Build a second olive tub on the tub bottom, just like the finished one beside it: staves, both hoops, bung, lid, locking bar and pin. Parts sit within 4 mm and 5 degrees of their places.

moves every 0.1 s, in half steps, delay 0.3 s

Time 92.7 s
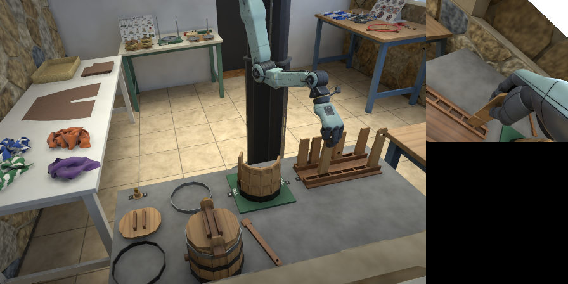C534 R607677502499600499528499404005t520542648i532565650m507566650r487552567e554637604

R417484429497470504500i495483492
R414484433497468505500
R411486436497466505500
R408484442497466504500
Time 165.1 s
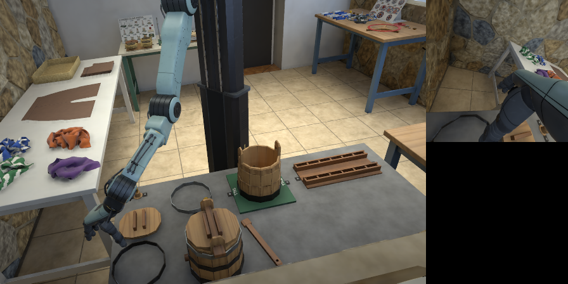C534 R396705411502600494405504530115t519488648i527624649m505625650r484625646e450622488

Rt500510501i500491500m500490500r500489500
Rt500506500i500490500m500489500r500489500
Rt500504499i500490500m500489500r500490500
Rt500502498i500489500m500489500r500490500
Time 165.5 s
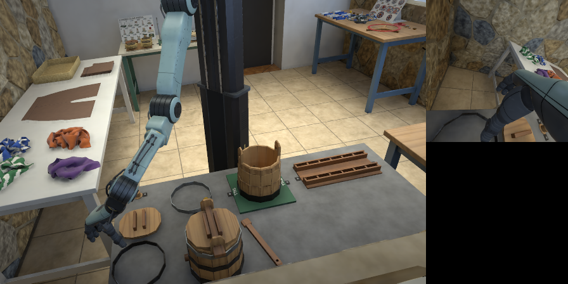C534 R397705411502600494405503530095t519499650i527613650m505613650r484614646e451622488

Rt500506499i500490500m500489500r500489500
Rt500508500i500489500m500489500r500489500
Rt500510500i500489500m500489500r500489500
Rt500511500i500489500m500489500r500489500
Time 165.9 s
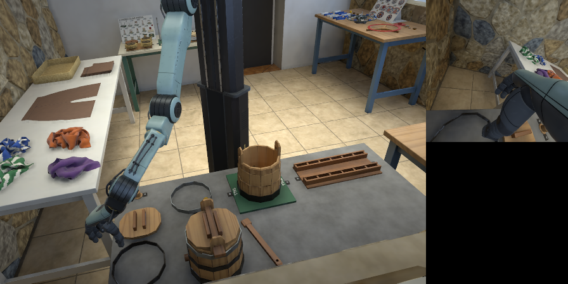C534 R397705411502600494405503530075t519505649i527599650m505599650r484600646e450622488

R500502500t500511500i500489500m500490500r500489500
R500514498t500511500i500489500m500490500r500489500e500514500
R500530498t500511500i500494500m500495500r500495500e500532502
R500542500t500511500i500495500m500495500r500495500e500542502
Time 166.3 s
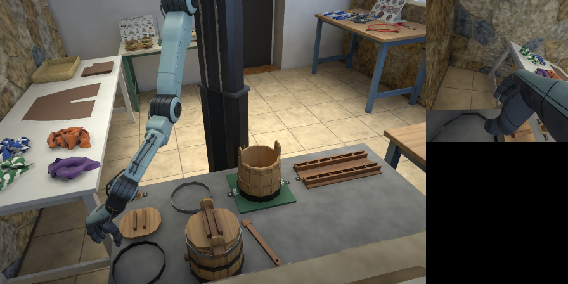C534 R397705411502600494405504530048t519518649i527585650m505585650r484586646e450622488

R500550500t500511500m500497500e500540498
R500550500t500504499i500495499m500497499e498540498
R500544500t500501500i500499500m500499500e500542500
R500536502t500502500e500544504
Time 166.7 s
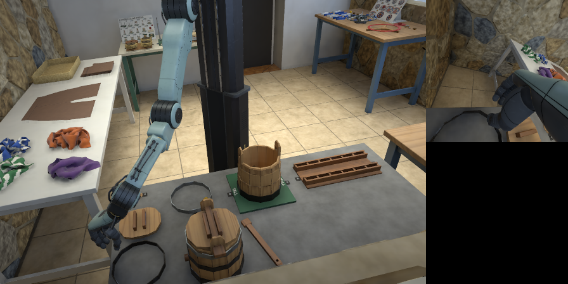C534 R397714411502600494405504530027t519531649i527577650m505578650r484578646e450629488

R500524502t500506499i500498499m500499500e502540506
Rt500501500i500501500m500499500
Rt500501500
hold
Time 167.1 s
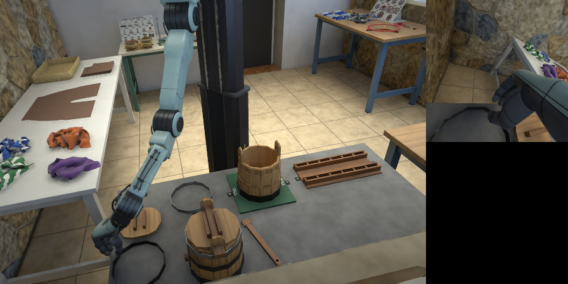C534 R397722411502600494405503530020t520536648i527574649m505577650r484577646e450639488

Rm500501500
hold
R500502500
R500508500
R500514500
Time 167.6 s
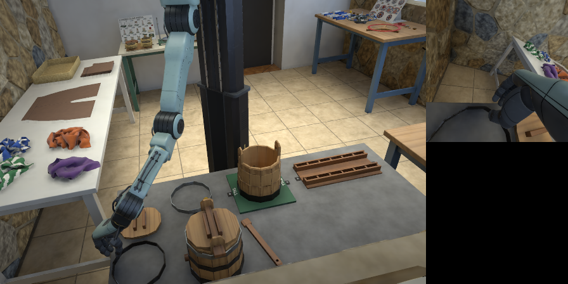C534 R397722411502600494405503530022t520536648i527577650m505577650r484577646e450639488

R500522500500498500500
R502530502
R502532502
R500528500
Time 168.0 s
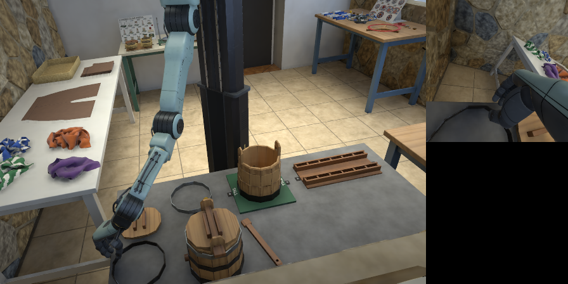C534 R397725411502600494404503529022t520536648i527577650m505577650r484577646e450638487

R500520500
R500512502
R500504500
hold
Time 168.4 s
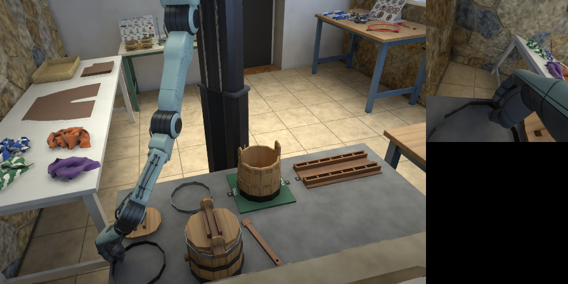C534 R398732411502600494404504529022t520536648i527577650m505577650r484577646e449635484

hold
Rt500502500i500497500m500498500r500497500
Rt500504500i500495500m500496500r500494500
Rt500504500i500494500
Rt500504500i500494499m500496500r500494500
Rt500504500i500494499m500496500r500494500
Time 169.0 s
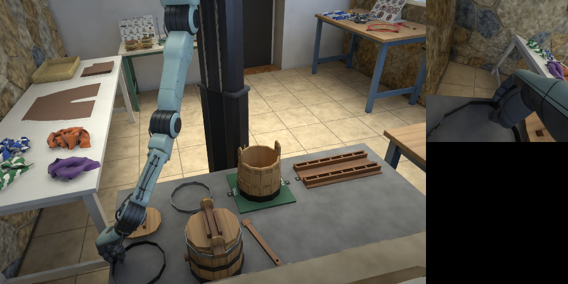C534 R397732411502600494404503529020t520537648i527575650m505576649r484576646e449635483

Rt500504500i500495500m500496501r500494500
Rt500504500i500496500m500496500r500494500
Rt500504500i500496500m500496500r500495500
Rt500504500i500501500m500495500r500499499
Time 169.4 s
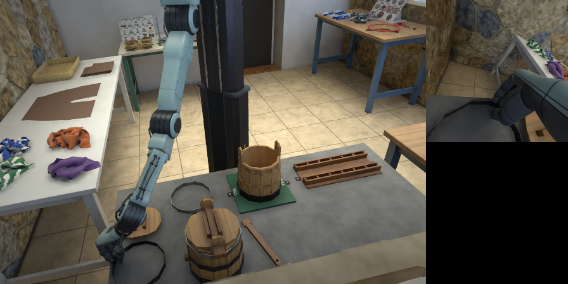C534 R397732411502600494404503529008t520542649i527568649m505570649r484568646e449635483

Rt500499500
Rt500501500i501500500m500501501r500498499
Rt501510497i500493498m500499499r500498499
Rt502522492i499486495m500496497r500498499
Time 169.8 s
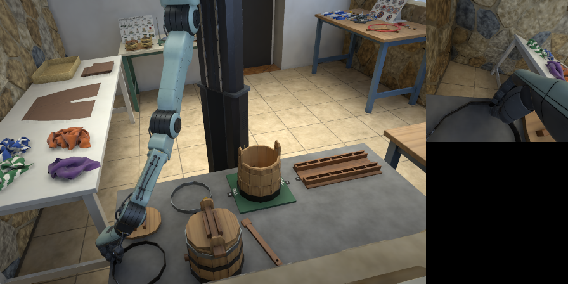C534 R397732411502600494404503529002t520545649i527566650m505565650r484565646e449635483

Rt503531486i499482493m500492496r501496498
hold
hold
hold
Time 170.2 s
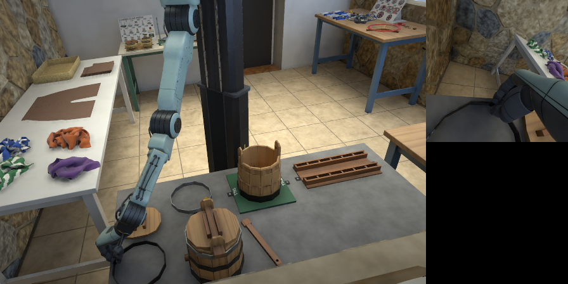C534 R398732411502600494404503529000t520547648i527564650m505565649r484564645e449635483

R498498500496500492500
R494494500493500480500
R490482501490502465500
R488466503487500457500
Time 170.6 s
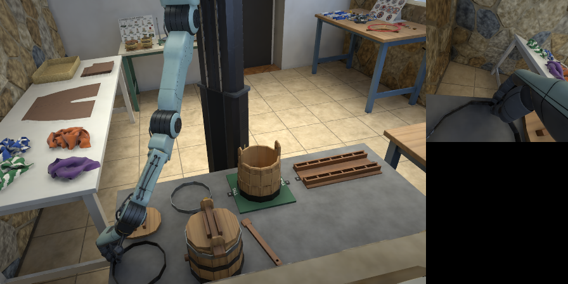C534 R398732411504600493404506529000t520547648i528564650m505565649r484564645e449636485

R490444503486498461500
R494426502490496469500
R494404498495490480500m501493497r500499500
R494392498499480490500
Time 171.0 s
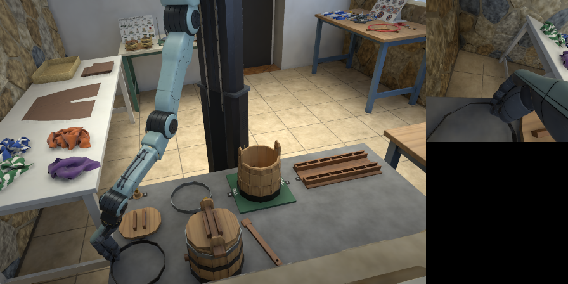C534 R397725411531594485410534527000t520545649i528564650m505564649r484562644e443640492

R494384494500468494500
R493382492500458496500
R491380491500454496500
R491380491502452496500
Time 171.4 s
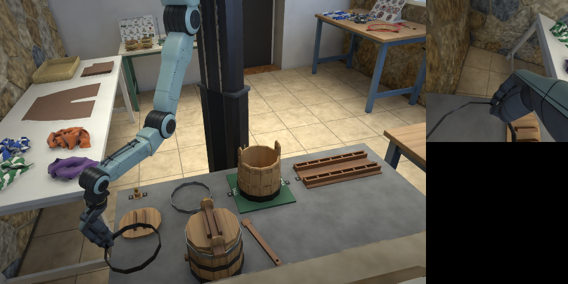C534 R396702411541591488410542513000t520546649i528564650m505564649r484562645e441641494

R491384489500456496500
R493394492500462496500
R492418496500470496500
R494446496500480498500
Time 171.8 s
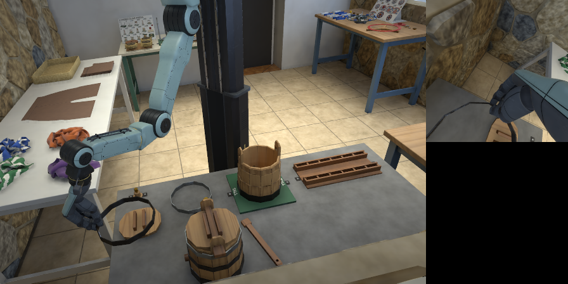C534 R394673409543590505412542478000t520546649i528564650m505564649r484562645e436636490

R498474498
hold
hold
R500498500502500496500
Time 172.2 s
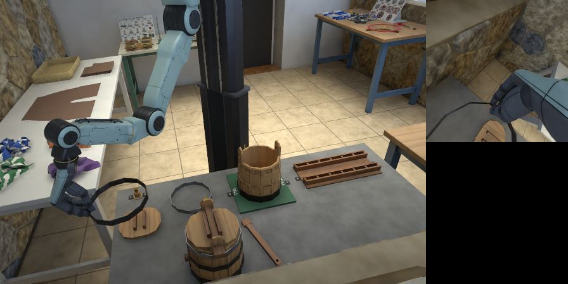C534 R393664409542590510415543468000t520546649i528563650m505564649r484562645e433632486

hold
hold
hold
B499500506
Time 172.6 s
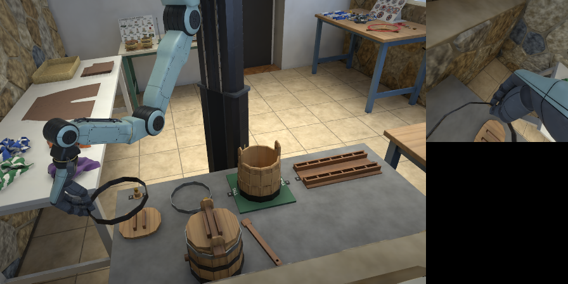C534 R393664409543590511416544468000t520546649i528564650m505564649r484562645e433631486

B497500515
B495500526
R504496500 B493500537
B491500546
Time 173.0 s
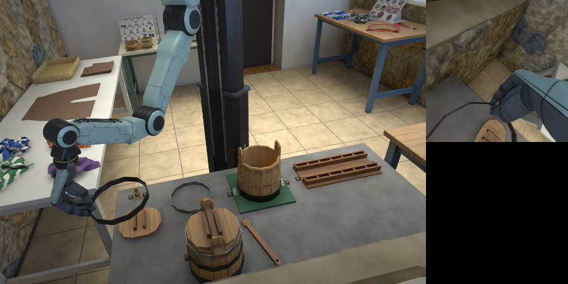C534 R398664407543590512417544466000t520546649i528563650m505564649r484562645e435631485

R504498499 B490500552
B489499557
R500498500500498498500 B488499560
B488499561
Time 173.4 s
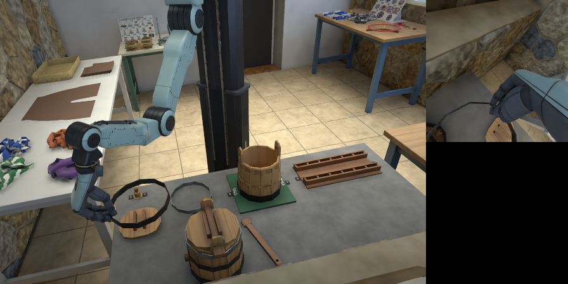C534 R421664400541590517422544456000t520546649i528563650m505564649r484562645e448631483

R499496502 B488499560
B489499557
B490499551
B491500545
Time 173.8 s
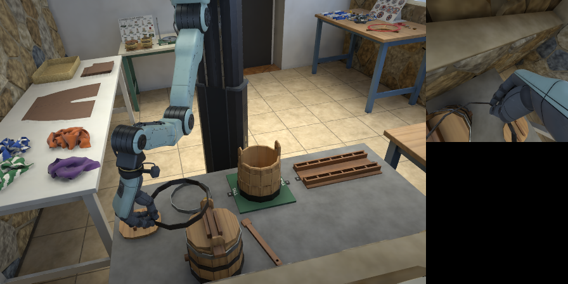C534 R456664396537590525432544441000t520546649i528564650m505564649r484562645e466631482

B492500537
R497498501 B494500528
B497500517
R494498501501502498500 B498500507
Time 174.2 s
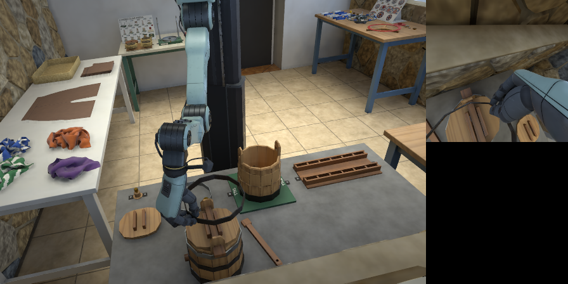C534 R482664397533590530441544432000t520546649i528564650m505564649r484562645e481631484

B495500503
B486500505
B476500510
B467499515
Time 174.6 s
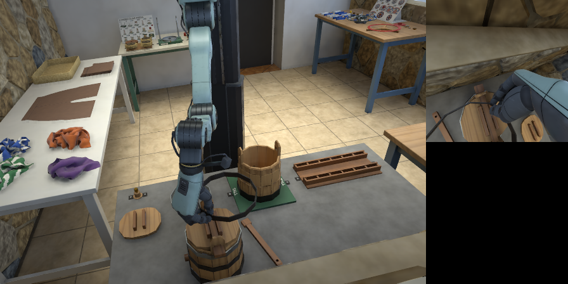C534 R488664399532590530443544430000t520546649i528563650m505564649r484562645e484631485

B459499519
B452499520
R500498500 B447499522
B444499524
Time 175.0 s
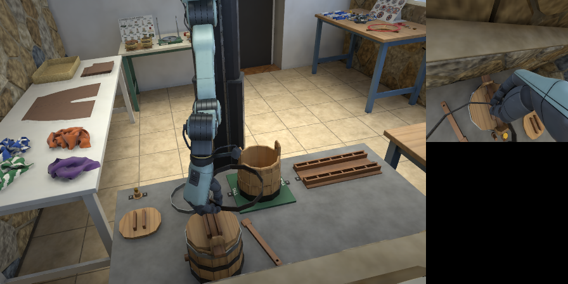C534 R500664416530590532447544428000t520546649i528564650m505564649r484562645e491631499

B442499525
B443498526
B445498525
B448499521
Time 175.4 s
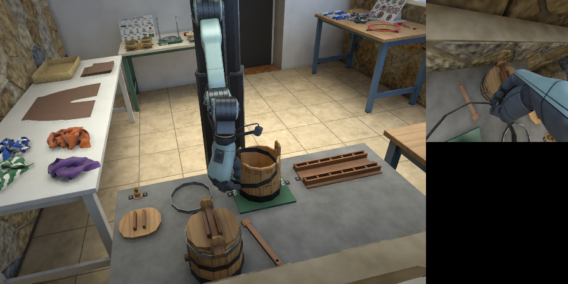C534 R515664438528590534452544424000t520546649i528563650m505564649r484562645e501631524

B454499517
R496498499 B462499517
R497500497 B470499513
B479500508
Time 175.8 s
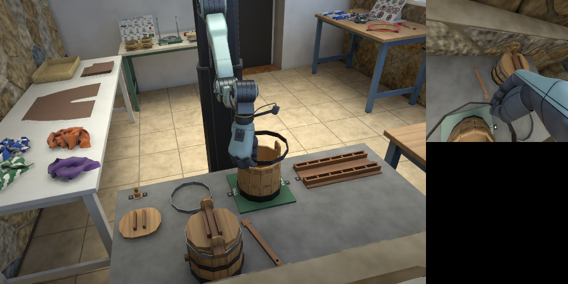C534 R529663464526590535457543421000t520546649i528563650m505564649r484562645e509631547

Rt502532486i498483492r499500500 B489500503
hold
hold
hold
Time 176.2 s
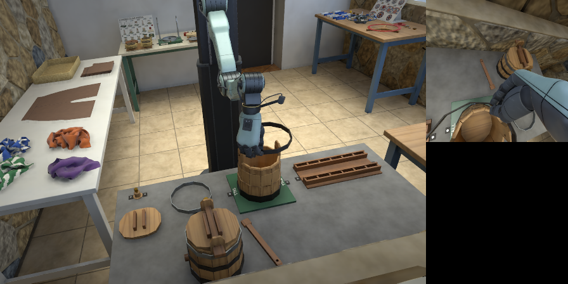C534 R534663475525590536459543420000t520545649i528563650m505564649r484562645e511631558

hold
hold
hold
hold
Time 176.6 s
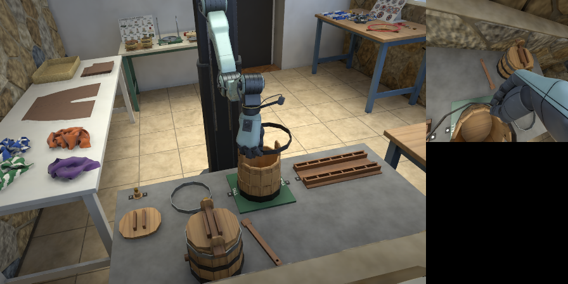C534 R534664474525590536459544420000t520545649i527563649m505564649r483562645e511631558

hold
R499504501501494499500
R496508504500488500500
R493512507500486500500
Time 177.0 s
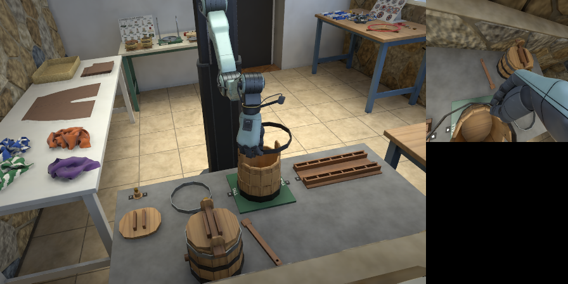C534 R534664474525590536459544420000t520545649i527563649m505564649r483562645e511631558

R491516508500484500500
R493514507501486501500
R496508504501490499500
R499504501501492499500
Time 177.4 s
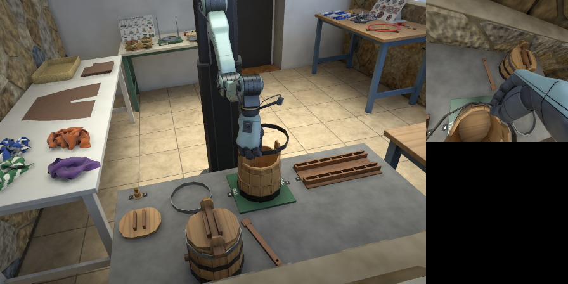C534 R532667476519590538469543415000t520545649i527563649m505564649r483562645e510633560

R499502501
hold
R499498501
hold
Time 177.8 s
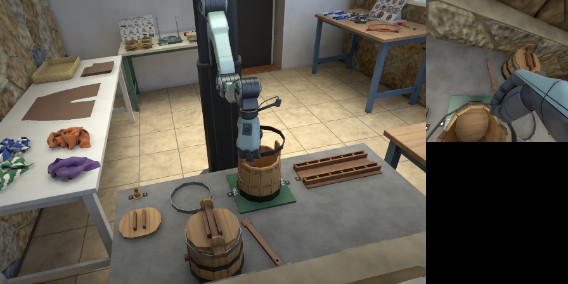C534 R532669476518590539473542413000t520545649i527563649m505564649r483562645e510634560

hold
hold
R500500500501498501500
R500502500500496503500
R500506500497496503500
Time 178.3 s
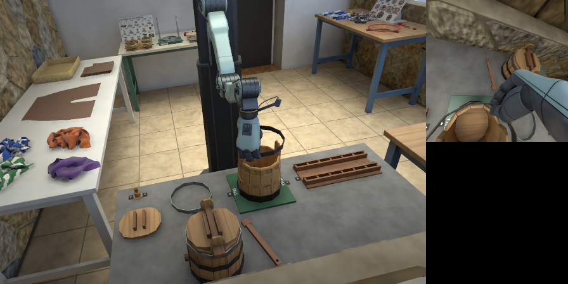C534 R532669476518590539473542414000t520545649i527563649m505564649r483562645e510634560

R501512501497496503500
R501520501
R500524500500498503500
R500530500
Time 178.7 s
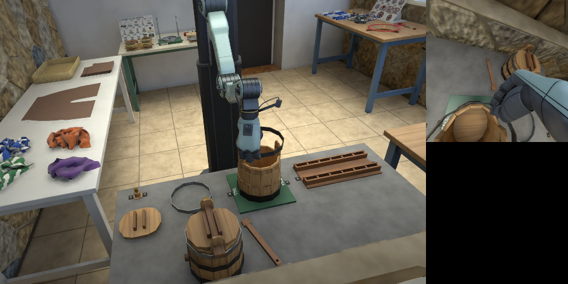C534 R532671476514592537475540412000t520545649i527563649m505564649r483562645e510635562

R499534501
R499536501501500499500
R500536500
R500534500
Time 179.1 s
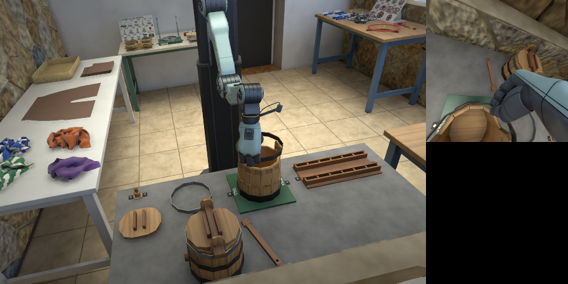C534 R532677476513592537475539411000t520545649i527563649m505564649r483562645e510637564

R500528500
R500518500
R500510500
R500504503
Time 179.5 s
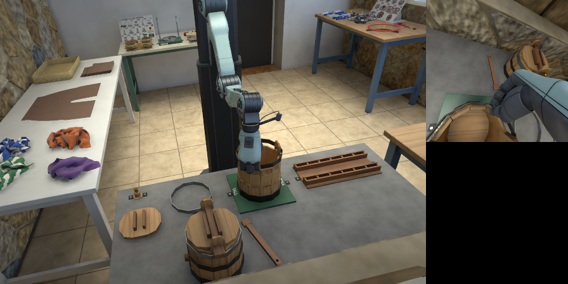C534 R532685476513592537475539411000t520545649i527563649m505564649r483562645e510638565

hold
hold
hold
R500502500500500500500t501517494i499492497m500497499
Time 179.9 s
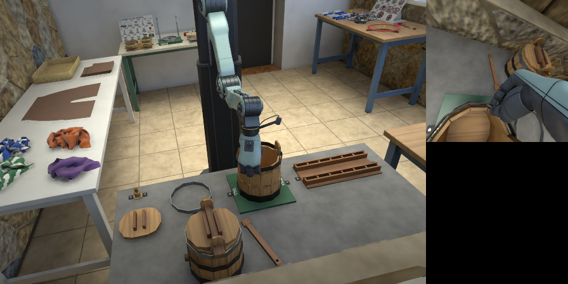C534 R532687476513592537475539411000t520545649i527563649m505564649r483562645e510638566

Rt500501500i500499500m500499500
Rt500499500i500501500m500501500r500501500
hold
Rt500501499i500501500m500502500r500502500
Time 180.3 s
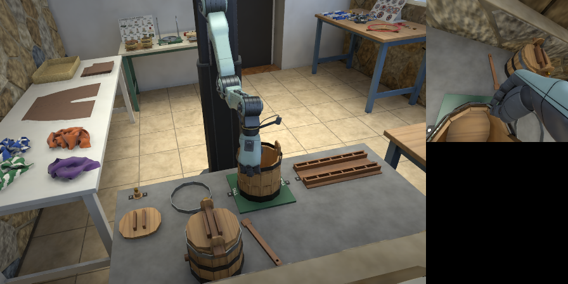C534 R532687476513592536475538411002t520543649i527564650m505565649r483562645e510639566

Ri500502500m500502500r500502500
Rt500495500i500506500m500505500r500506500
Rt500493499i500508500m500507500r500510500
hold
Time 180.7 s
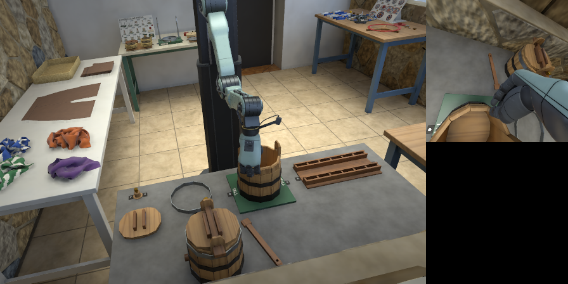C534 R532687476513592537475539411003t520543649i527565650m505566649r483564645e510639566

Rt500497500r500505501
Rt500501501m500501501
hold
Rt500502500i500501500r501500500
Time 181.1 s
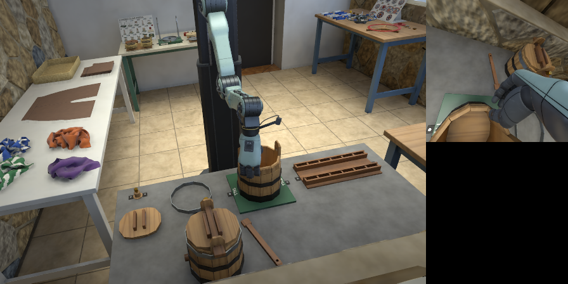C534 R532687476513592537475539411017t519536648i527573650m505573649r483574645e510639566

hold
hold
R500490500t500497500i500503501m500503500r500503500
R500476500i500503500
R500456500m500503500
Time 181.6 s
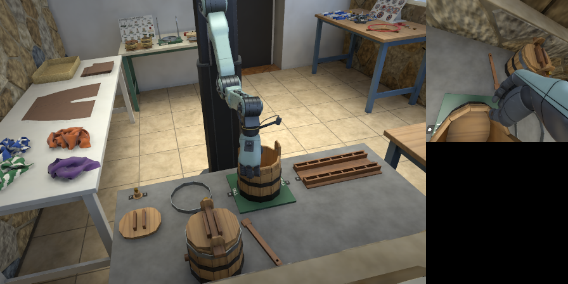C534 R532687476513592537475539411016t520538649i527574650m505573650r484574646e510639566

R499440501i500501500
R496432501
R489438500500502500500
R475462500499508504500
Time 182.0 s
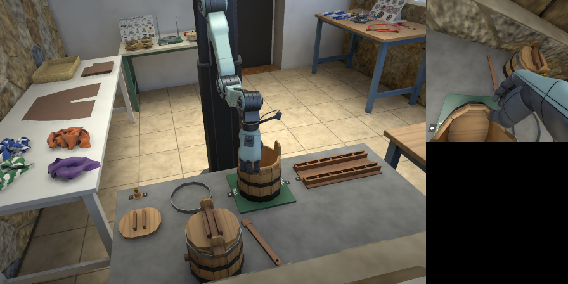C534 R532678476513592536475538411022t519536649i527576650m505577650r484577646e510637564

R458492502497516506500
R438524505497522506500
R421546504494528508500
R414556503493532510500
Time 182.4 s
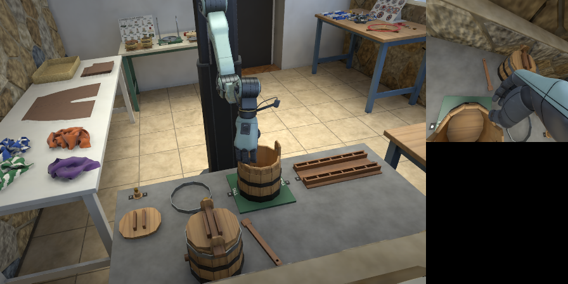C534 R526670476513593533469536412022t519536649i527577650m505577650r484577646e509637564

R408562503491532508500
R407562504490532510500
R407560507490534510500
R405558506490534510500
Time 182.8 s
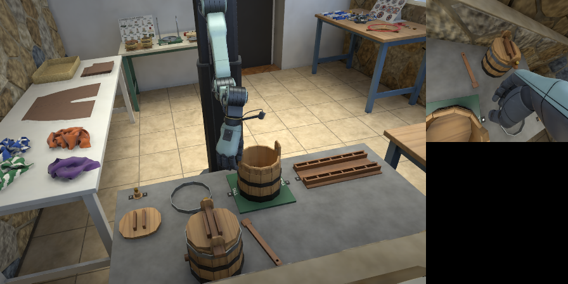C534 R505683477515596524444528422022t519536649i527577650m505577650r484577646e502643570

R404558504490534510500
R404556507490532510500
R404554507490532510500
R402554508490532510500
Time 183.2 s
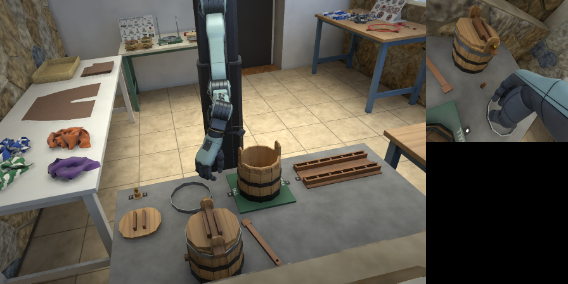C534 R486695477514598515426520436022t519536649i527577650m505577650r484577646e497647576

R404554510491530508500
R404554510490528507500
R404554510490528507500
R409554510491526508500
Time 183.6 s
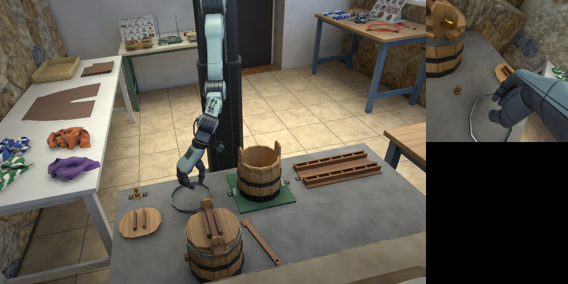C534 R461709479510599505411511456022t519536649i527577650m505577650r484577646e492648579

R419550509493524507500
R442536509494518506500
R463522505496512504500
R482510501497506503500
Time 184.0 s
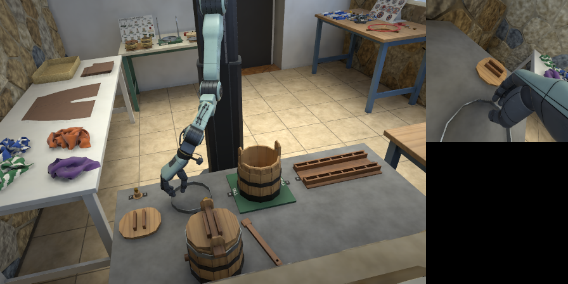C534 R442720481506600498404506474022t519536649i527577650m505577650r484577646e486647578

R494504500
hold
R500500500
hold
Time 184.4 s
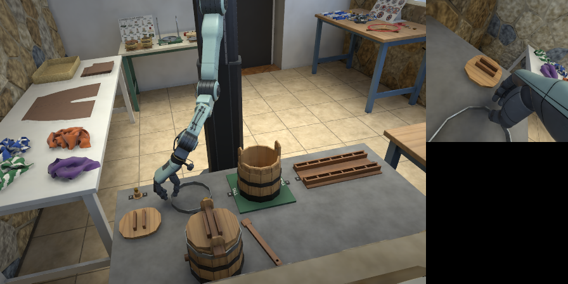C534 R439722482505600496403504477022t519536649i527577650m505577650r484577646e484646577

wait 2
R501504501
R501512501
R501522501500502500500
R501528501
R501530501
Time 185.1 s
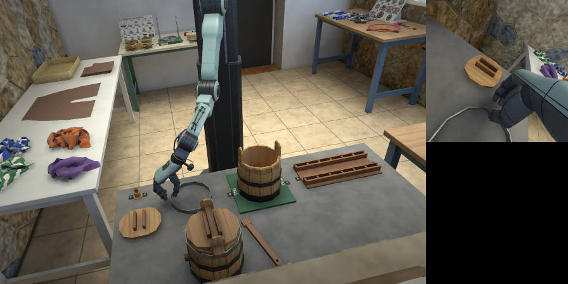C534 R439724482505600496403504477022t519536649i527577650m505577650r484577646e484646577

R501528501
R500520500
R500514500
hold
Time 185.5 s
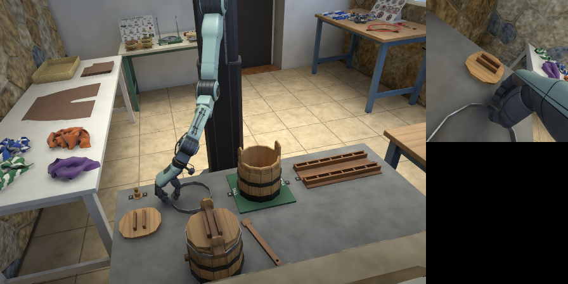C534 R439729482505600496402504478022t519536649i527577650m505577650r484577646e484645575

hold
Rt500502500i500498500m500499500r500498500
Rt500505500i500495500m500495500r500495500
Rt500505500i500494500r500495500
